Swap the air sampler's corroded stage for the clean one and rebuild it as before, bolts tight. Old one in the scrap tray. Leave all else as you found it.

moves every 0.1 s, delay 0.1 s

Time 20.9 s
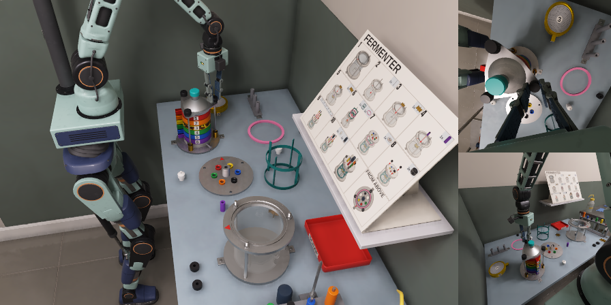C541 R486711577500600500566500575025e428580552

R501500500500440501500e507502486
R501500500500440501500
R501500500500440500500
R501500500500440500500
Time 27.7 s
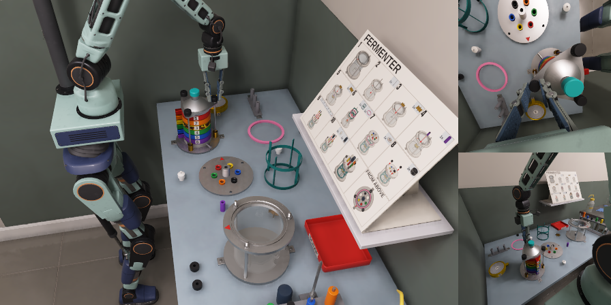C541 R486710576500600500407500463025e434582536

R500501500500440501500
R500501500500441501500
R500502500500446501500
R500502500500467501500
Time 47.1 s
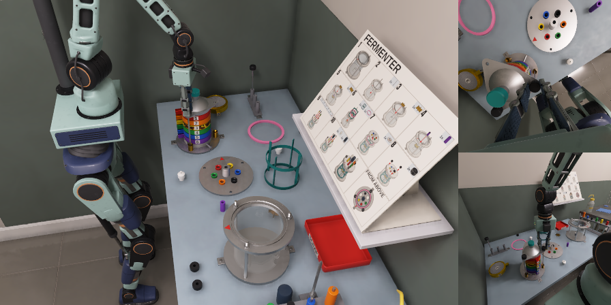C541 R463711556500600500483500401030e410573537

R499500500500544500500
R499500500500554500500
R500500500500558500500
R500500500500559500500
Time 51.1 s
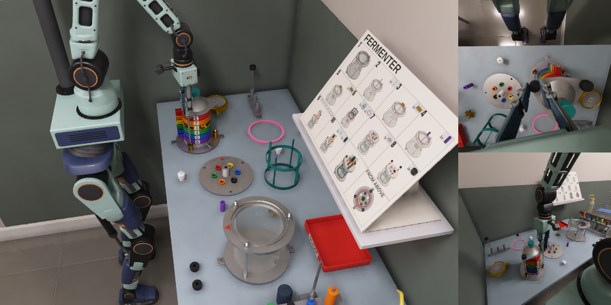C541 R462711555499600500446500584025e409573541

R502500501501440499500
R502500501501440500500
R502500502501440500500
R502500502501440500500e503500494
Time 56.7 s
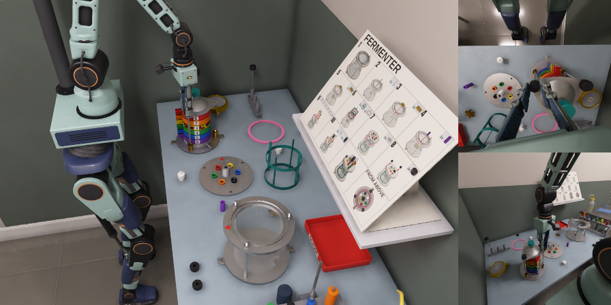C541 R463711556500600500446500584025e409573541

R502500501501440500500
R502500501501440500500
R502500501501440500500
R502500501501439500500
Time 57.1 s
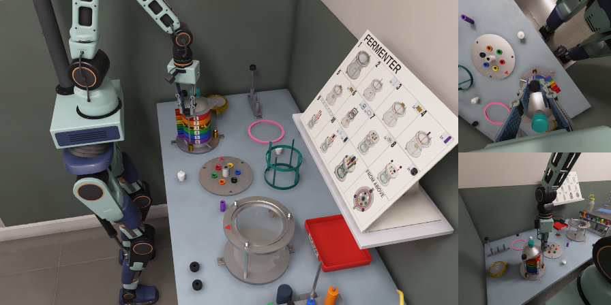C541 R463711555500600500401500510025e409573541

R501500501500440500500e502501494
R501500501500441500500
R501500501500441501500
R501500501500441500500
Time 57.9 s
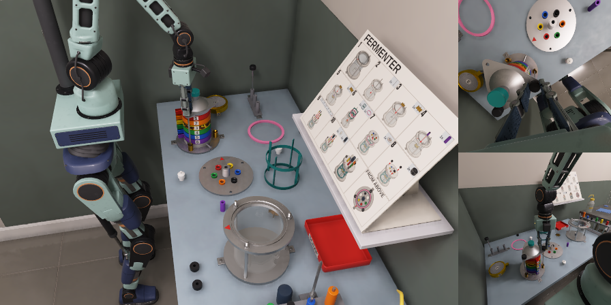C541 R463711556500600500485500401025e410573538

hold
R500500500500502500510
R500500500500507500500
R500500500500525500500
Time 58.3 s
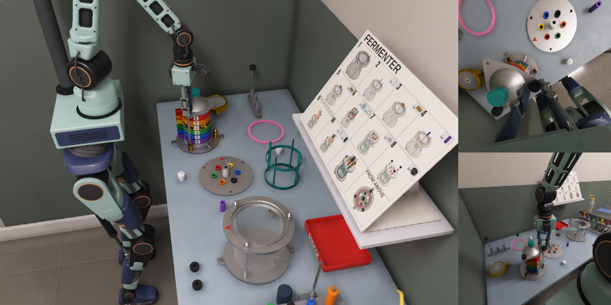C541 R463711556500600500483500401029e410573538

R500500500500544500500
R500500500500554500500
R500500500500557500500
R500500500500560500500
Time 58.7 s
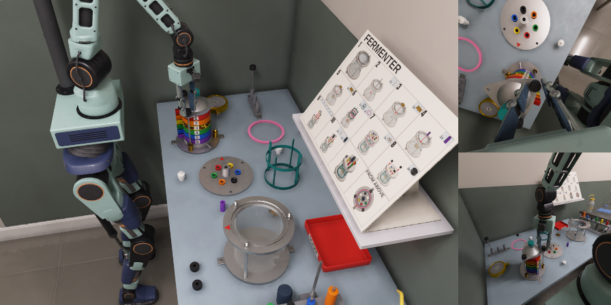C541 R463711556500600500427500432035e409573538

R500500500500560500500
R500500500500559500500
R500500500500559500500
R500500500500559501500
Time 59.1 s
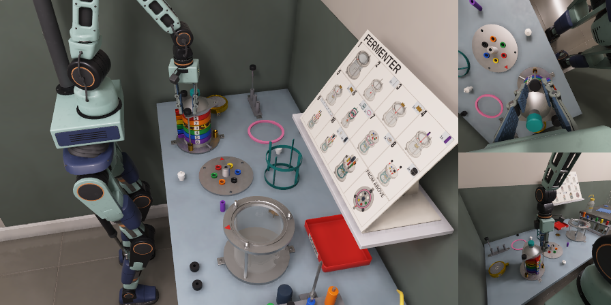C541 R463711556500600500401500515035e409573540

R500500500500559501500
R500500500500560500500
R500500500500560500500
R500500500500560500500
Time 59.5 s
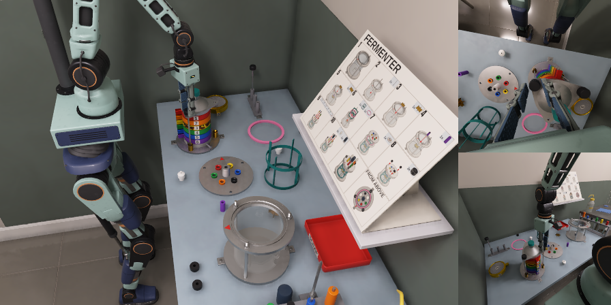C541 R463711556500600500449500586035e409573541

R500500500500560500500
R500500500500559500500
R500500500500559500500
R500500500500560500500
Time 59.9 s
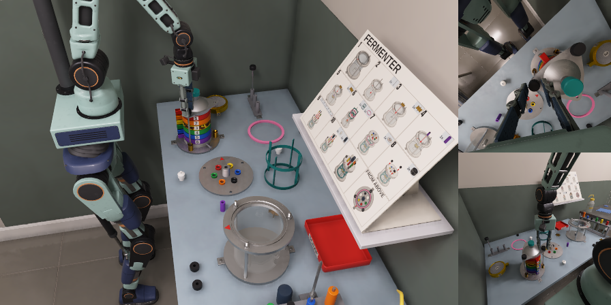C541 R463711556500600500536500593035e409573541

R500500500500559500500
R500500500500559500500
R500500500500560500500
R500500500500560500500
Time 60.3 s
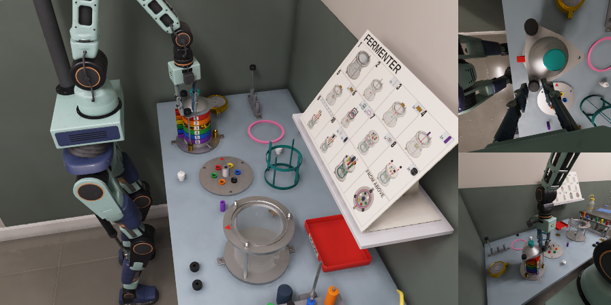C541 R463711556500600500595500531035e408573542

R500500501500559500500
R500500500500556500500
R500500500500551500465
R500500500500533500500
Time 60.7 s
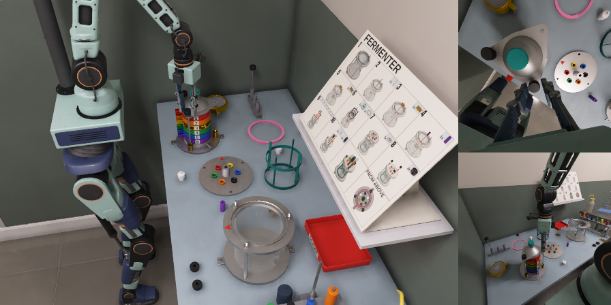C541 R463711556500600500585500448035e408573543

R500500500500510500500
R500500500500480500500
R500500500500455500500
R500500499500444500500
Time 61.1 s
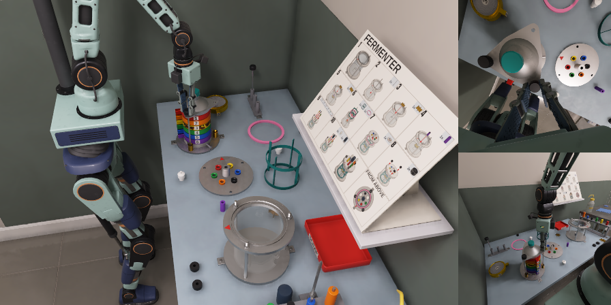C541 R463711556500600500587500451026e408573543

R501500499500442500500
R501500499500441500500
R501500499500440500500
R502500499500440500500
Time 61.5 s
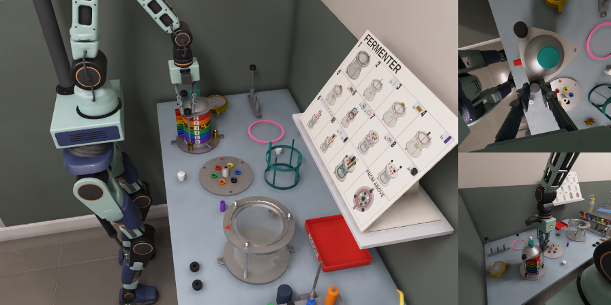C541 R463711556500600500594500535025e408573543

R502500499500440500500
R502500499500441500500
R502500500500441500500
R503500500500440500500
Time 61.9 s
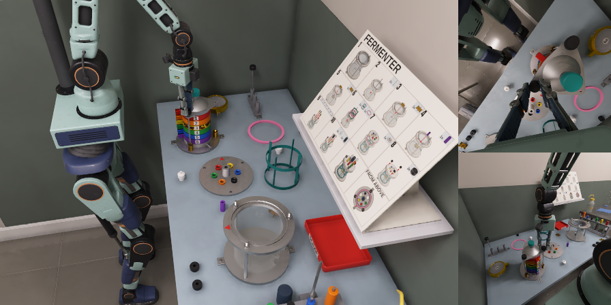C541 R462711556500600500531500595025e409573542

R503500500500440499500
R503500500500441499500
R503500501501440499500
R502500501501441500500
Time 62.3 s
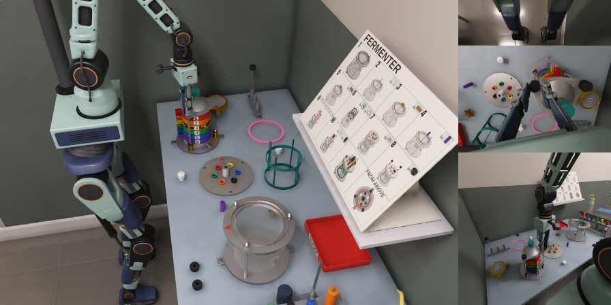C541 R463710555500600500445500584025e409573541

R502500501501441500500
R502500501501440500500
R502500502501440500500
R502500502501441500500
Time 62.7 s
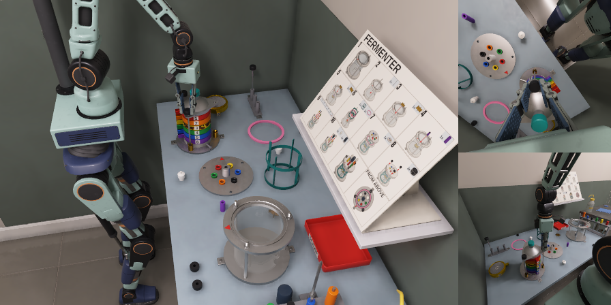C541 R463710555500600500400500509025e409573540

R501500502501441500500
R501500502501441500500e502500494
R501500502500441500500
R500500501500441500500
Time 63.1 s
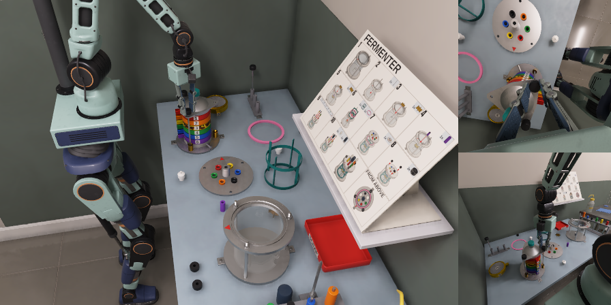C541 R463710555500600500430500429025e409573539

R500500501500446501500
R500500501500466501500
hold
R500500501500498500500
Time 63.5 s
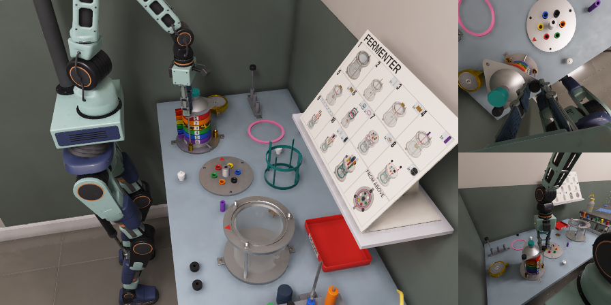C541 R463710556500600500485500401025e410573538

hold
hold
R500500500500502500510
R500500500500507500500
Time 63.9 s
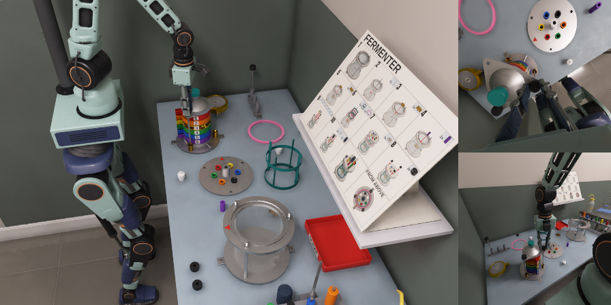C541 R463710556500600500485500401025e410573538

R500500500500525500500
R500500500500544500500
R500500501500555500500
R500500500500558500500
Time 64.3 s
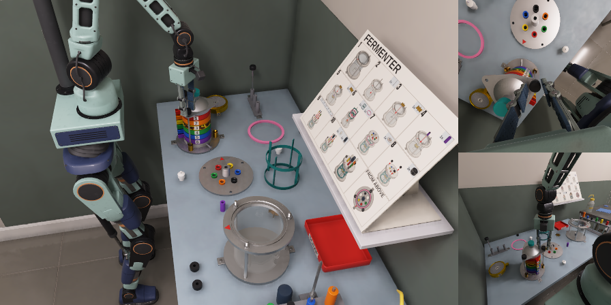C541 R463710556500600500442500418036e409573538

R500500500500559500500
R500500500500560500500
R500500500500560500500
R500500500500559500500
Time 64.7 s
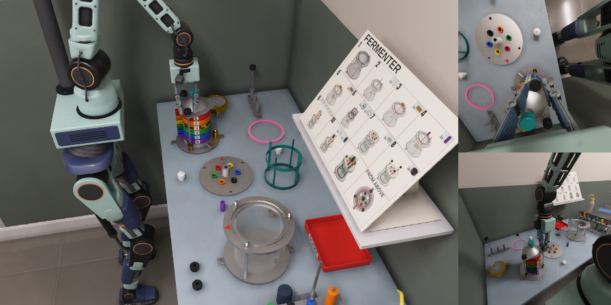C541 R463710556500600500400500493036e409573539

R500500500500560500500
R500500500500559500500
R500500500500559501500
R500500500500559501500
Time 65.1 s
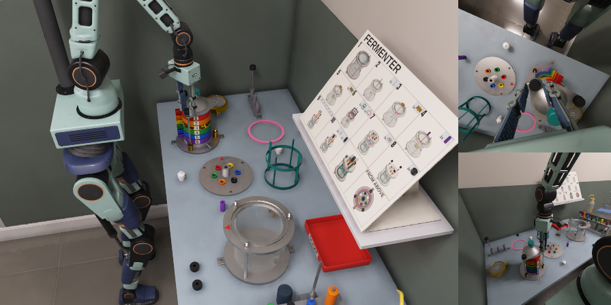C541 R463710556500600500432500573036e409573540

R500500500500559500500
R500500500500559500500
R500500500500560500500
R500500500500560500500
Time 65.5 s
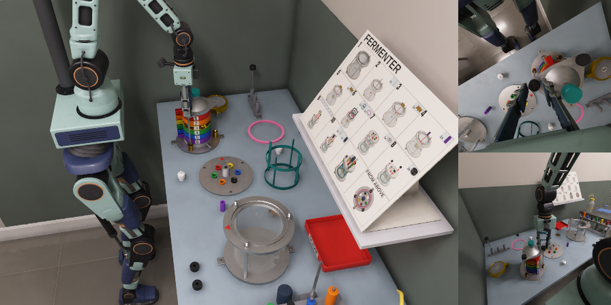C541 R463710556500600500515500599036e409573541

R500500500500559500500
R500500500500559500500
R500500500500559500500
R500500500500559500500
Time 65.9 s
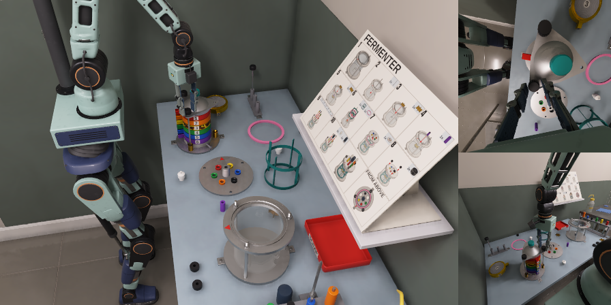C541 R463710556500600500586500551036e409573542

R500500500500557500500
R500500500500551500464
R500500500500533500500
R500500500500510500500
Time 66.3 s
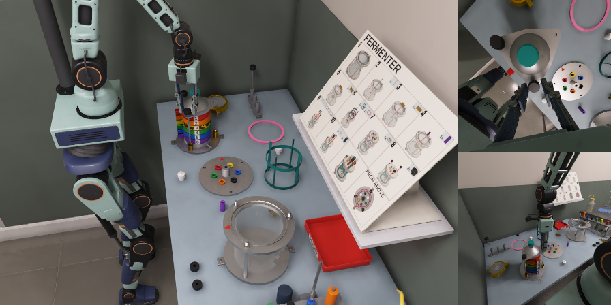C541 R463710556500600500597500474031e408573543

R501500500500479500500
R501500500500455500500
R501500500500444500500
R501499500500440500500
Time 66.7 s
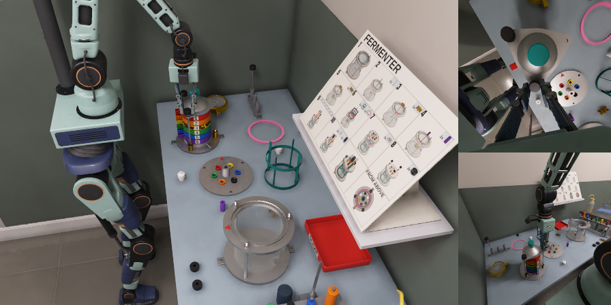C541 R463710556500600500599500513025e408573543

R501499500500440500500
R502499500500440500500
R502499500500441500500
R502499500500440500500
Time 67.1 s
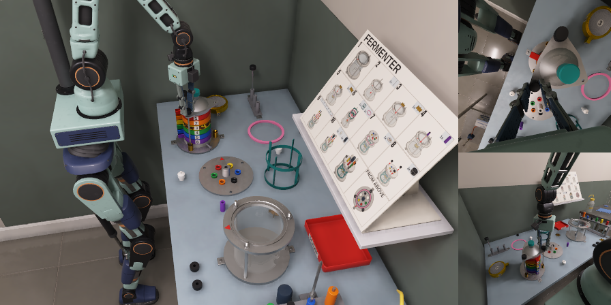C541 R463710556499600500552500585025e409573542

R502499500501439499500
R502498500501440500500
R502498500500440500500
R502498500501440499500
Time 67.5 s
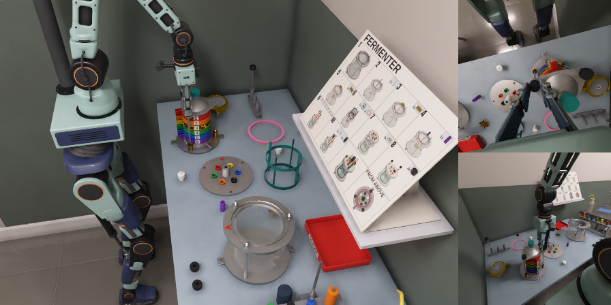C541 R463710556499600500466500594025e409573541

R502498500501440499500
R502498500501440500500
R502498500500440500500
R502497500500440500500
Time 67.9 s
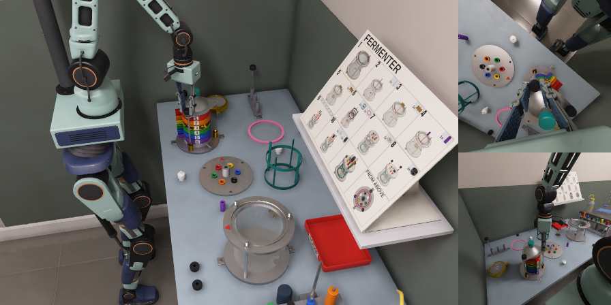C541 R463710556500600500405500533025e409573541

R502497500500440500500
R502497500500440500500
R502497500500440500500
R502497500500441500500
